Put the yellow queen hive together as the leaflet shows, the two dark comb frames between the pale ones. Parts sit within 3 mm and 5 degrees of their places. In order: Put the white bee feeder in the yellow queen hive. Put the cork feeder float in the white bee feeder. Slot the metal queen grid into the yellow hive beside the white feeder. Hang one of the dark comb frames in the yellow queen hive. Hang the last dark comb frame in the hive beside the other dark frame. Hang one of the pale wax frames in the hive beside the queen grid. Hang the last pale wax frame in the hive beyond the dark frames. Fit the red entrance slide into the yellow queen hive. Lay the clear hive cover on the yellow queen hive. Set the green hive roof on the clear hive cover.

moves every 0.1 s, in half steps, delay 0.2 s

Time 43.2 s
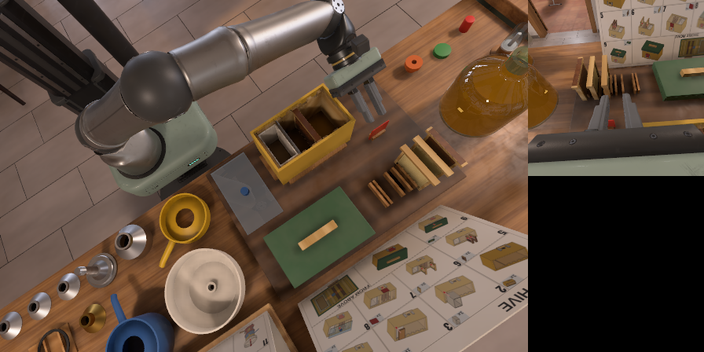C572 R542653322545555430416499446023e450590309

R594506493
R583512488
R564516485
R547518483
R527516484
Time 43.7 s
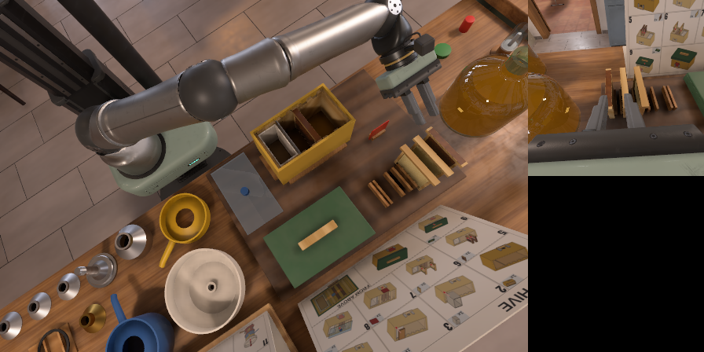C572 R566655319545555430416499446024e461606317

R516512488
R508506494
hold
hold
hold
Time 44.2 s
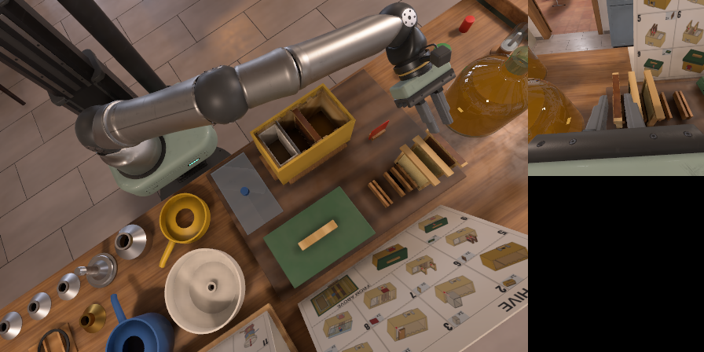C572 R570658316546555430416500445024e463610318

R505510491
R512520481
R517528472500502497500
R518528471500502497497
R514526475
R513522479
